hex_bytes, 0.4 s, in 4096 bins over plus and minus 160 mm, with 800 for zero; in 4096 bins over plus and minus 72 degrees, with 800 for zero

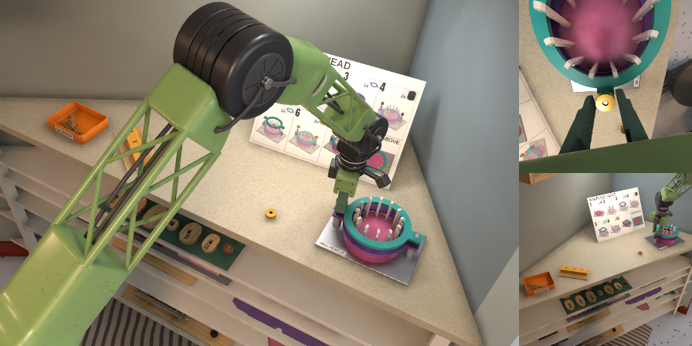R 245 919 843, 0 100 0, -30 0 -96, 34. Camera 1004, 4 70 72, 100 -5 0

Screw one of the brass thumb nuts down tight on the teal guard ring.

7FF7FF7F2800800559D94
